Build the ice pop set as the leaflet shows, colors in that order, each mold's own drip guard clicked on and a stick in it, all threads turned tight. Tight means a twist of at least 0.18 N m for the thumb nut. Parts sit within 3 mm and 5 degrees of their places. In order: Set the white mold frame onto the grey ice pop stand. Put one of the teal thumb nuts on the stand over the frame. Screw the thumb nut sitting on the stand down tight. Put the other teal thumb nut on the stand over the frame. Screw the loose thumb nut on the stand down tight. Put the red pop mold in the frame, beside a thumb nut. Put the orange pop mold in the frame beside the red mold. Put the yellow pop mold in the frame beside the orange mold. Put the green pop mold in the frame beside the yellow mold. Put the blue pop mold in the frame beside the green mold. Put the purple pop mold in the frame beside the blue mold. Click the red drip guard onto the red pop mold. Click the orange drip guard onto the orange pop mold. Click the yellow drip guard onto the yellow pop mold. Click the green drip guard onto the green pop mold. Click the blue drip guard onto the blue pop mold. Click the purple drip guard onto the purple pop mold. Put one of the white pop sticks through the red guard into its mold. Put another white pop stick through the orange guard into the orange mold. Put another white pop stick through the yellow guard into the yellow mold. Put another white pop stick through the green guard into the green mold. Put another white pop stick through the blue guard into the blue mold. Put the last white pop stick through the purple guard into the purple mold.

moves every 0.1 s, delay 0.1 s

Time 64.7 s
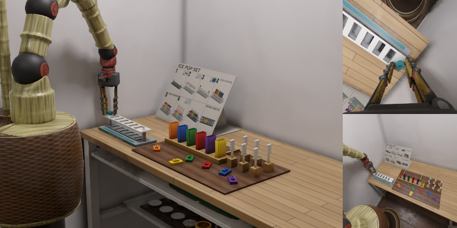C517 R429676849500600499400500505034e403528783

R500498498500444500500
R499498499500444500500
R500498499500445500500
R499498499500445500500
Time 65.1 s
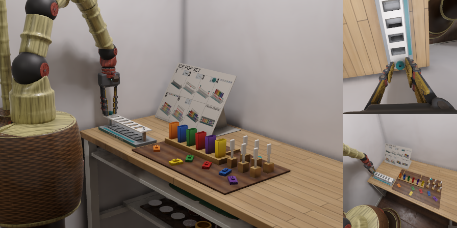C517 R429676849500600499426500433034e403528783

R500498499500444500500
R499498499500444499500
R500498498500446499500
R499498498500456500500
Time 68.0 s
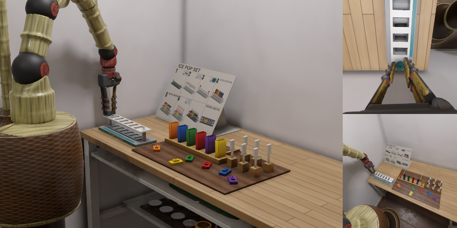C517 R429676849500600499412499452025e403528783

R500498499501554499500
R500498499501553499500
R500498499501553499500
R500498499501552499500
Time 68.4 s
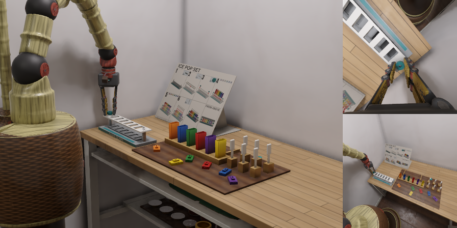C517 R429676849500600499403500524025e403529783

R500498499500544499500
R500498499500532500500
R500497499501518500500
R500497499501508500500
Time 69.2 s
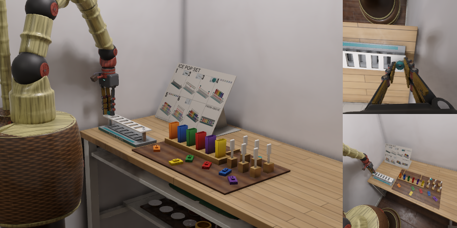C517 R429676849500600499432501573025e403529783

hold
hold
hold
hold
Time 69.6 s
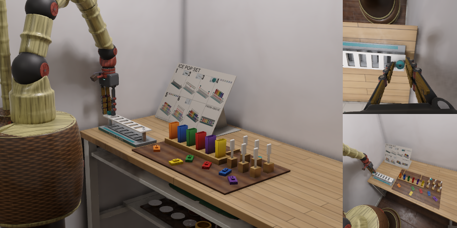C517 R429676849501600499432501573040e403528783

R499496498
R499490498
R503483497
R510477495
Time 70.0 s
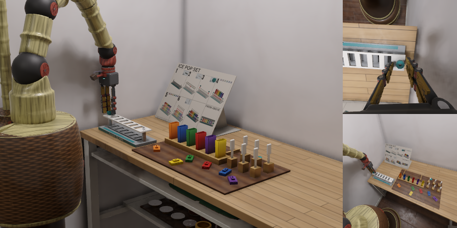C517 R429673849501600499432501573040e402527781

R522477491
R537482486
R547490482
R553496480500501500500
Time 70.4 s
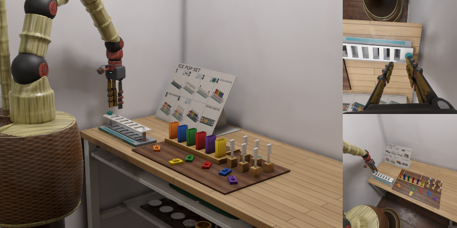C517 R443666844500600499432501573040e408524776

R554500479
R554501479500501500500
R554502479
R555502479500501499500
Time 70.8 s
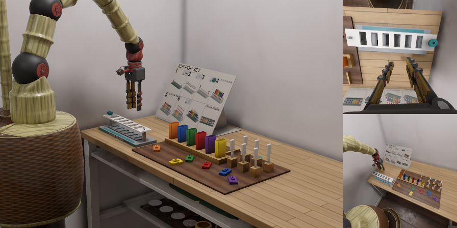C517 R465667836499600500433500574040e420526773

R555502478
R555502478500501499500
R553502476500501499500
R553503475
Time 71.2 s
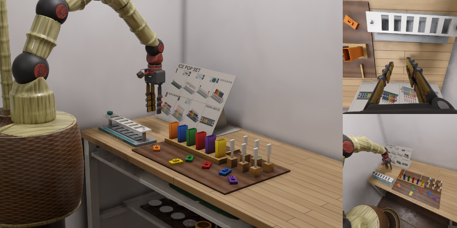C517 R487669827499600500434500575040e431531769

R552502474500501498500
R551502471
R550502469500501499500
R550502468500501499500
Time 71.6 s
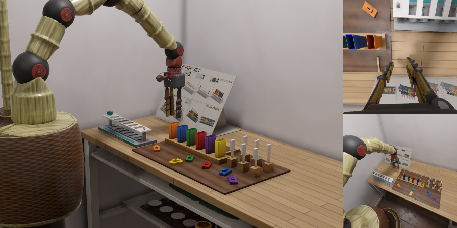C517 R509670816500600500435500576040e443536764

R548503466
R546503464500501499500
R545502462
R544501461500501499500
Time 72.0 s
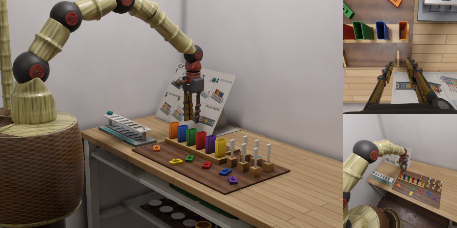C517 R528672802500600500436500577040e453542758

R543502459500501499500
R542503458
R540503457500501499500
R538503455
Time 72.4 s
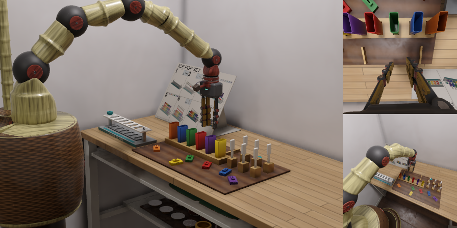C517 R545674786500600500437500577040e463549749

R537502454499501499500
R536502453499501499500
R535502453
R536502453500501499500
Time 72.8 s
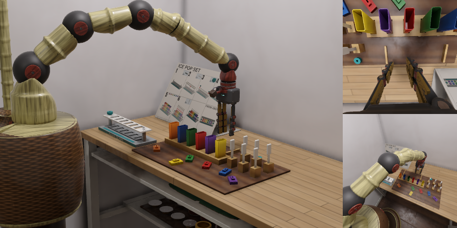C517 R561675767500600500437500578040e471556740

R535503454
R534503454500501499500
R532504457500501499500
R529504461
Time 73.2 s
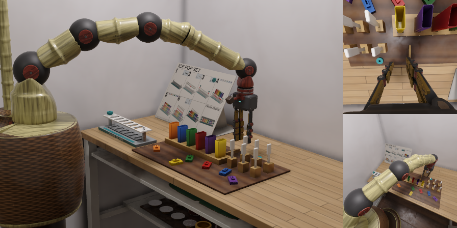C517 R575677749500600500438500579040e479567730

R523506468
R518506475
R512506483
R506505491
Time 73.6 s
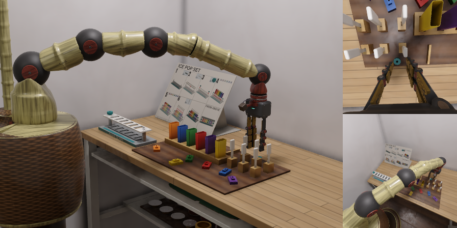C517 R584681738500600501439499579040e483578725

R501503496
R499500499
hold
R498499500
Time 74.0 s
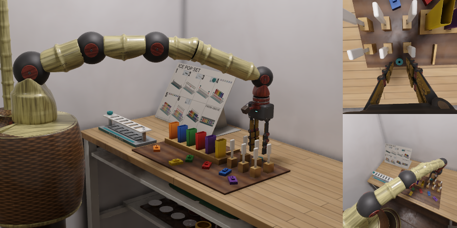C517 R585682736500600500439500579040e484580724

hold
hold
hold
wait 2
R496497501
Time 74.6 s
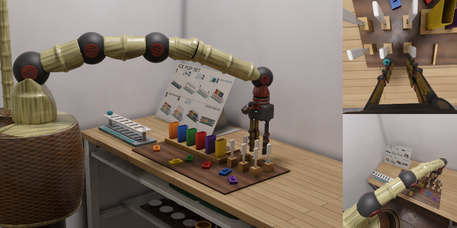C517 R585682736500600500439500579040e484581724

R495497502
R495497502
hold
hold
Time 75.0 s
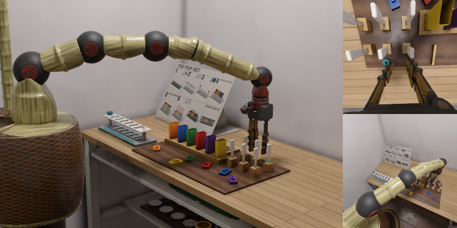C517 R584682737500600500439500579040e483579725

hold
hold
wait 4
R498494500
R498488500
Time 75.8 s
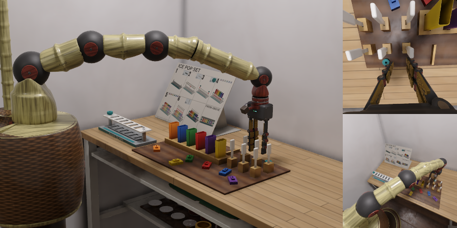C517 R584682737500600500439500579040e483579724

R498476500
R497468500
R497463500
R497463501
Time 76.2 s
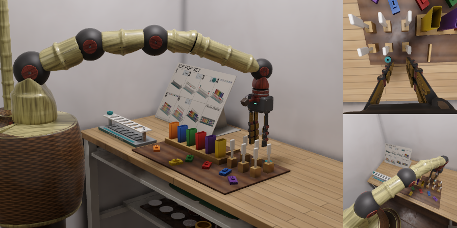C517 R584671737501600500439500579040e482572724

R498467501
R498474501
R498483500
R498488500
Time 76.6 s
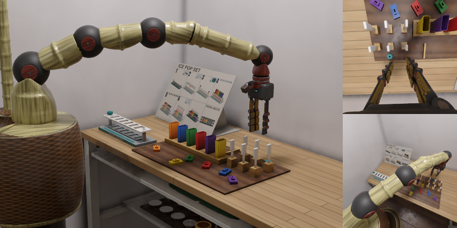C517 R584661737501600500439500579040e481567724

hold
R497496500
hold
hold
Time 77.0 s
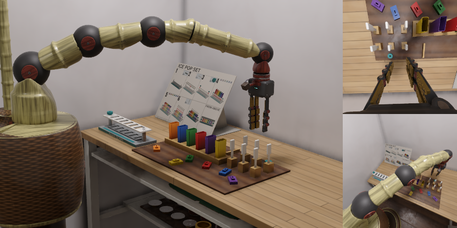C517 R584659737501600500439500579040e481567724

hold
B501500500
B506501500
B512503500
B518504500
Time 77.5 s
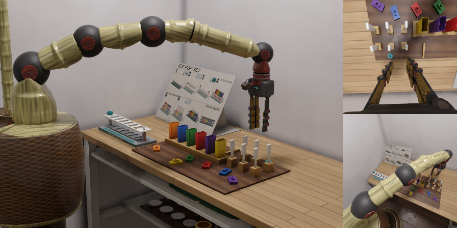C517 R585659737501600500439500579040e483567726

B523505500
B528505500
B530506500
B531506500
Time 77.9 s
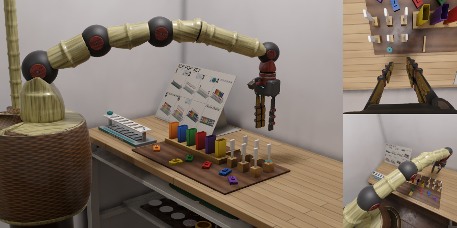C517 R593660744500600500439500579040e492567732

B531506500
B529506501
B525505501
B520504500
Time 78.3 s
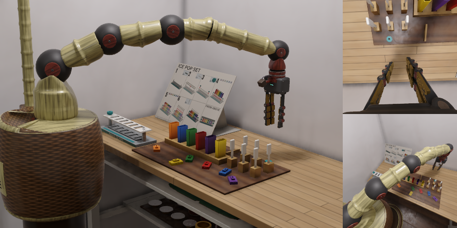C517 R603660751500600500439500579040e501566739

B514503500
hold
hold
hold
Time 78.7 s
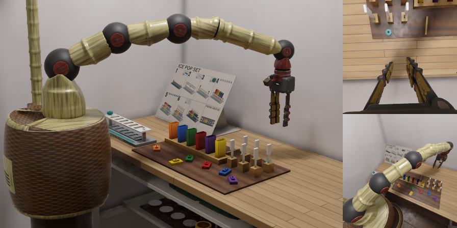C517 R607660754500600500439500579040e504566741

hold
hold
hold
hold
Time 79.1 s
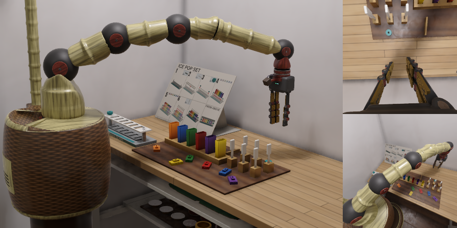C517 R607660754500600500439500579040e504567741

hold
R495495497
R493495493
R489498485
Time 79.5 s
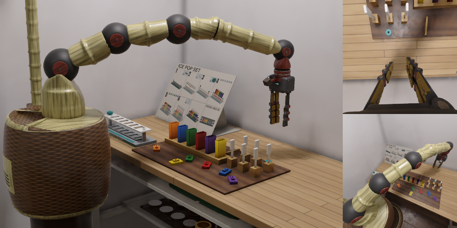C517 R606659753500600500439500579040e503565740

R485504476
R481512468
R478518463
R478523463
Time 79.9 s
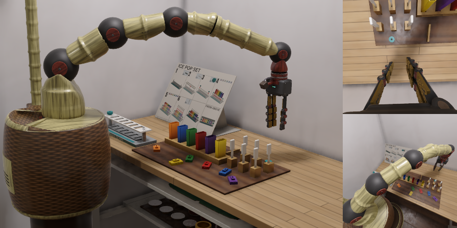C517 R601663743501600500439500579040e500557734

R480525466
R484527474
R488527480
R492524489
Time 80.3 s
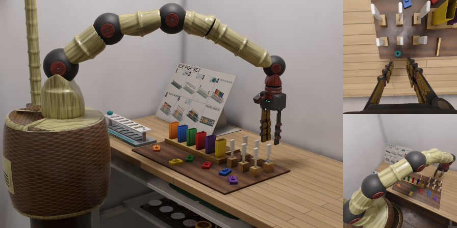C517 R594674730501600501439500579040e499557728

R495520493499500500500
R496513497
R497507499
R499501501
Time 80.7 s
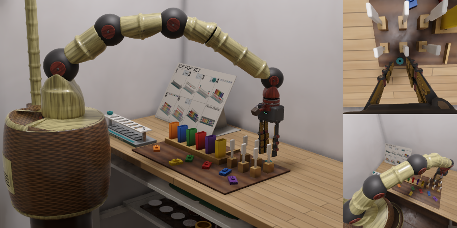C517 R592682727500600500438500579040e500560727

hold
hold
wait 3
R500498500
hold
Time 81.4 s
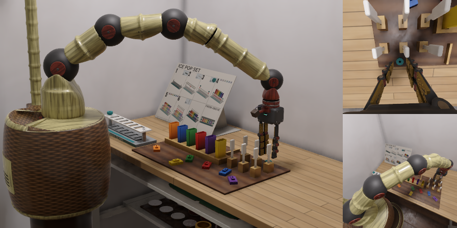C517 R592683727500600500438500579040e500561728

hold
hold
hold
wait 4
R498502500500497500500
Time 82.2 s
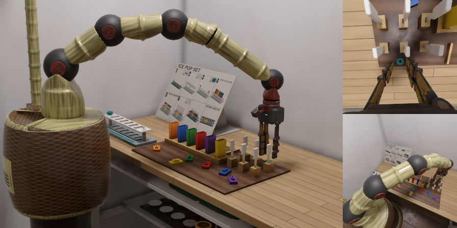C517 R593683727500600500438500579040e500561728

R497507500500494500500
R497514500500493500500
R498516501500495500500
R498513501500497500500
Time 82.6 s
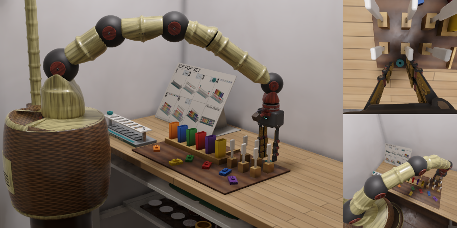C517 R592688727500600500432500574040e501564727

R499506501
R498502500
hold
hold
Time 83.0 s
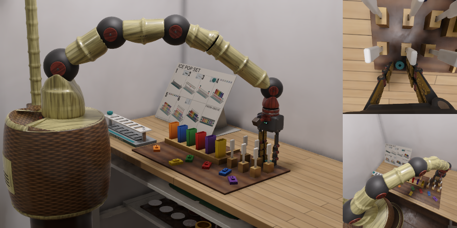C517 R592691727500600500432500573040e502566727

hold
R499498501500500500478
hold
hold
hold
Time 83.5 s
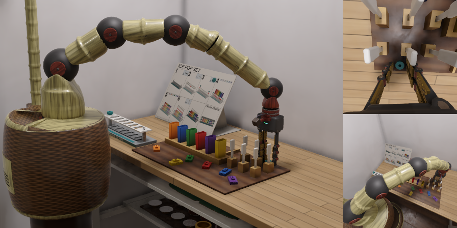C517 R592691727500600500432500573039e502566727

hold
hold
hold
hold
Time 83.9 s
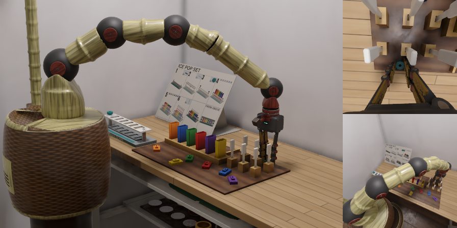C517 R592691727500600500432500573026e502566727

R498495500
R498489501500500500490
R495480505
R488472512
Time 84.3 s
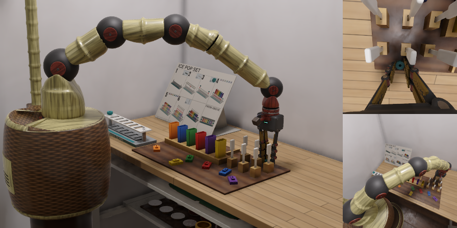C517 R592688727500600500432500573026e501563728

R480469521
R473472530500501500500
R467478538
R464483541500502501500
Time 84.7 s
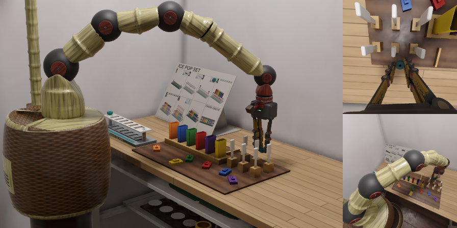C517 R584678737501600500432501574026e493549734

R463486544
R462488545500502501500
R460489545
R458489543
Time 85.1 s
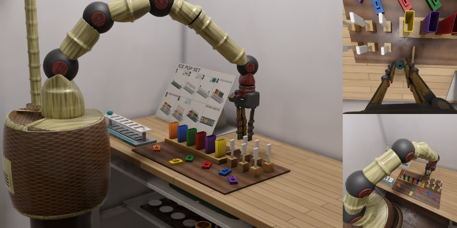C517 R569673755501600499434501575025e484538743

R456489541501501501500
R454488539501502501500
R452489536
R450489532500502501500
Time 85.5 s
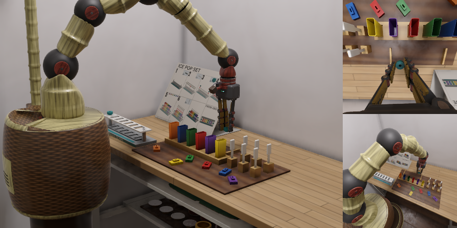C517 R552669771501600500435501576025e473528750

R448489528
R446488525
R444488521501501501500
R443489517501502501500
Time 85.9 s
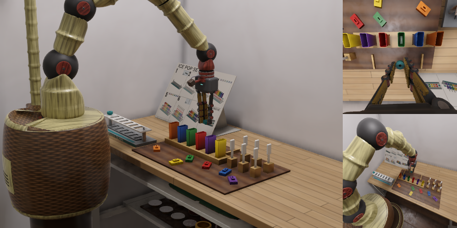C517 R530665783501600499437501577025e459519755

R442489513500502501500
R441490509500502501500
R441490507
R441490506501501501500
